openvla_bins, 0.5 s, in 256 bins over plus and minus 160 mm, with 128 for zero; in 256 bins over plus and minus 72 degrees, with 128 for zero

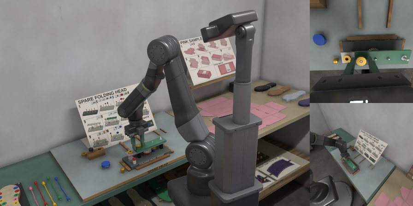R -83 212 1534, 7 92 40, 80 -28 52, 38. Base. Camera 1699, -7 -92 -39

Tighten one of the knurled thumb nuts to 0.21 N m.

128 128 128 121 31 87 88 128 128 128
